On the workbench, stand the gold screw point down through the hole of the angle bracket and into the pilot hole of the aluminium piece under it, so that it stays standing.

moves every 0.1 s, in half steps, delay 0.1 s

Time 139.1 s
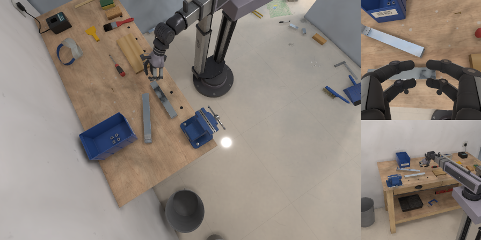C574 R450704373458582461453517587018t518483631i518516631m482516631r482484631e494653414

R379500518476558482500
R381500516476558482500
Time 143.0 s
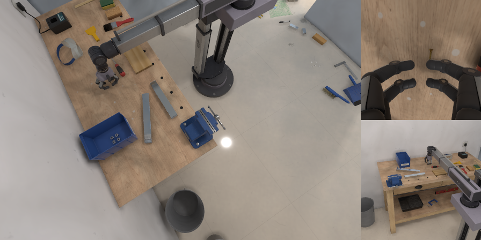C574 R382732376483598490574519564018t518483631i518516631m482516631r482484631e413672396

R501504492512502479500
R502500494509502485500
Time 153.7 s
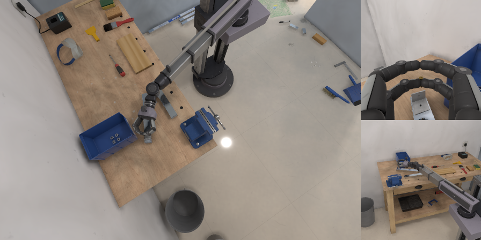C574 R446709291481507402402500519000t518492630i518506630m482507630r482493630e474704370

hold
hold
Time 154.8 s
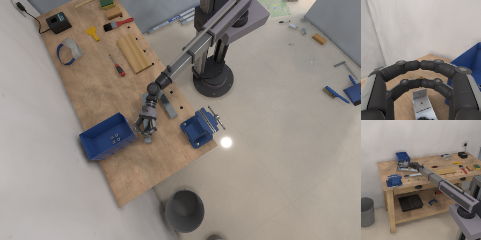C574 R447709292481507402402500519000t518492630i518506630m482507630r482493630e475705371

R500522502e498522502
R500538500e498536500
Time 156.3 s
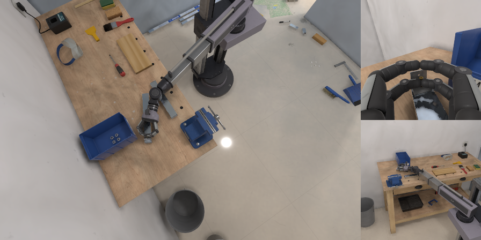C574 R447723292481507402402500519000t518492630i518506630m482507630r482493630e475718371

hold
hold
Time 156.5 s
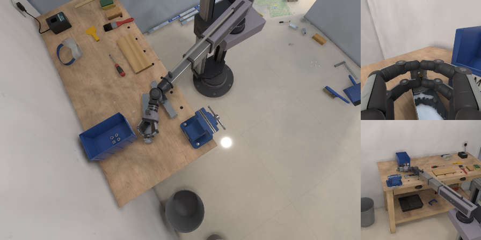C574 R447724292481507402402500519000t518492630i518506630m482507630r482493630e475720371

hold
Rt500500499i500499499m500498499r500502499
Rt500497500i500503500m500502500r500498500
Rt500494500i500508500m500506500r500493500
Rt500493501i500509501m500508500r500492500
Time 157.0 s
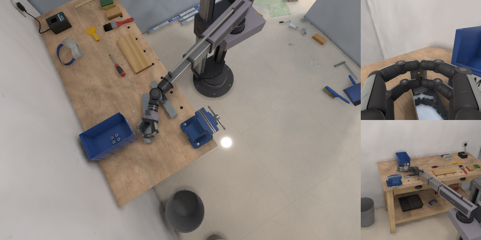C574 R447724292481507402402500519000t518492630i518506630m482507630r482493630e475720371

Rt500495501
hold
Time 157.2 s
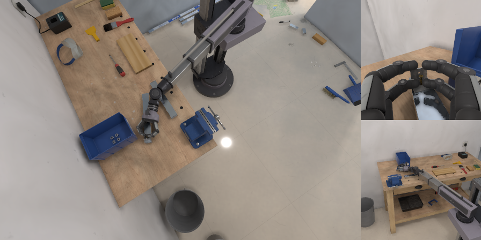C574 R447724292481507402402500519008t518487630i518511630m482511630r482488630e475720371

hold
hold
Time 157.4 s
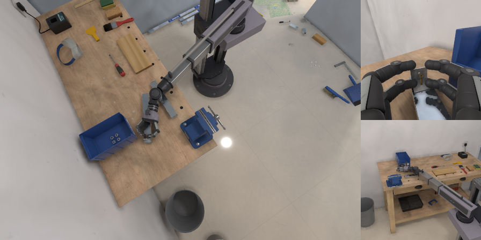C574 R447724292481507402402500519014t518485631i518515631m482515630r482485630e475720371

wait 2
R500496500
R500484500e498484500
R500468500e498468500
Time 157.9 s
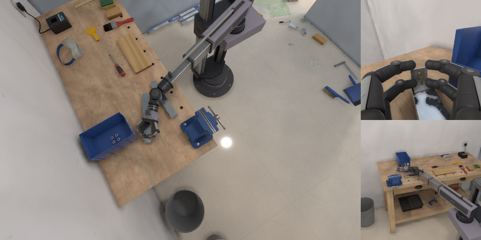C574 R447724292481507402402500519014t518485631i518515631m482515630r482485630e475719371

R500452500e498458500
R500442500e498454500
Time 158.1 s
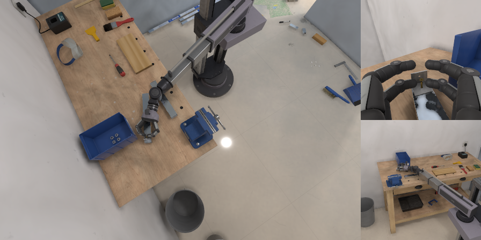C574 R447721292481507402402500519014t518485631i518515631m482515630r482485630e475716371

R500444500e498454500
R500450500e498456500
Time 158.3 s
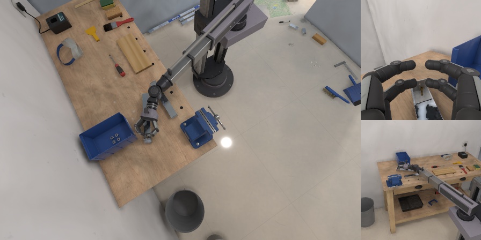C574 R447715292481506402402500519014t518485631i518515631m482515630r482485630e475711371

R500450500e498456500
R500452500e498456500
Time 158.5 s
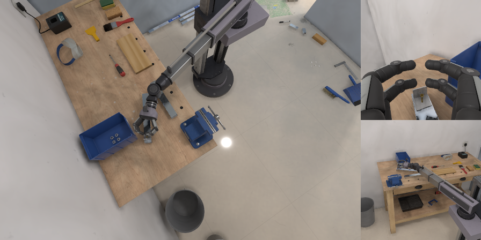C574 R447710292481506402402500519014t518485631i518515631m482515630r482485630e475706371

R500458500e498456500
R500474500e498466500
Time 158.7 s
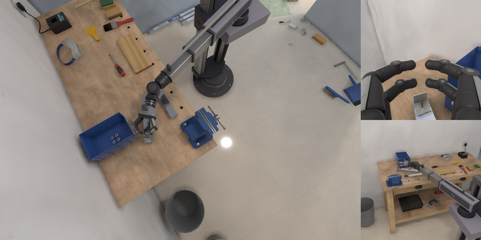C574 R447705292481506402402500519014t518485631i518515631m482515630r482485630e475701371

hold
hold
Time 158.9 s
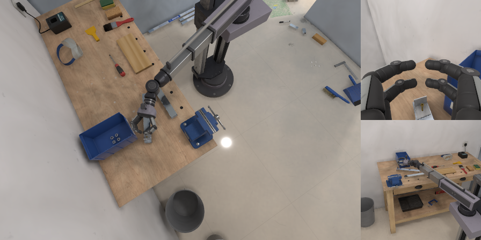C574 R447701292481507402402500519014t518485631i518515631m482515630r482485630e475697371

hold
hold
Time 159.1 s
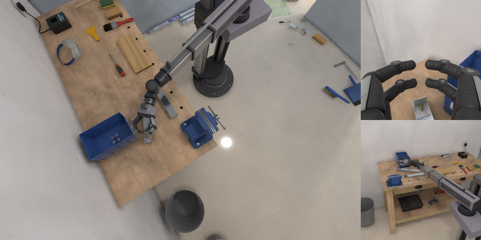C574 R447701292482507402402500519014t518485631i518515631m482515630r482485630e475697371

hold
hold
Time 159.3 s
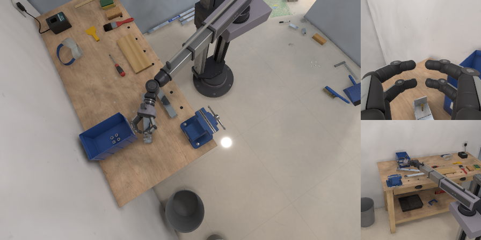C574 R447701292482507402402500519014t518485631i518515631m482515630r482485630e475697371

hold
hold
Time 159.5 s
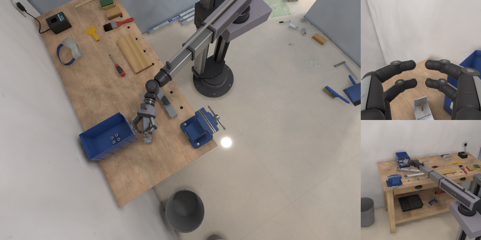C574 R447701292482507402402500519014t518485631i518515631m482515630r482485630e475697371

hold
hold
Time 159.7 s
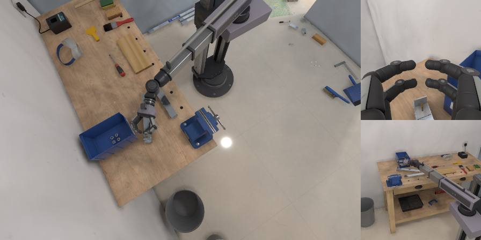C574 R447701292482507402402500519014t518485631i518515631m482515630r482485630e475697371

hold
hold
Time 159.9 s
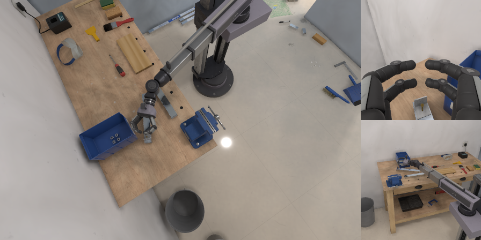C574 R447701292482507402402500519014t518485631i518515631m482515630r482485630e475697371

done
